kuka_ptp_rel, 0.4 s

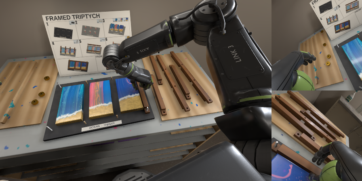R joints 107 24 -121 98 -85 101 -12, 450 -204 48, 0 -1 -100, -18 -98 1, 26, tips 16 26 124, 24 67 125, 6 67 125, -10 43 56, -22 42 51. L joints 84 66 -57 124 72 -92 52, 442 266 213, 1 0 -100, -100 1 -1, 96, tips 15 15 122, 21 -108 123, 4 -109 124, -12 -110 120, -28 -107 100. Torso joints 381. Base. Head -23 50. Camera 94 -28 495, 59 -25 -77, -38 -92 0

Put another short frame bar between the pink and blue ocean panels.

R: PTP_REL {A1 5.18, A2 6.00, A3 0.76, A4 5.49, A5 1.48, A6 3.19, A7 -1.13}
R: GRIP(28.6)
R: SET_thumb({thumb_x 0.0, thumb_y -1.0, thumb_z 0.0})
R: SET_index({index_x 0.0, index_y 1.4, index_z 0.0})
R: SET_middle({middle_x 0.0, middle_y 0.9, middle_z 0.0})
R: SET_ring({ring_x 0.2, ring_y -0.5, ring_z 4.9})
R: SET_little({little_x 0.1, little_y -2.3, little_z 5.2})
L: PTP_REL {A1 0.06, A2 -0.06, A3 0.00, A4 0.07, A5 -0.01, A6 -0.10, A7 0.10}
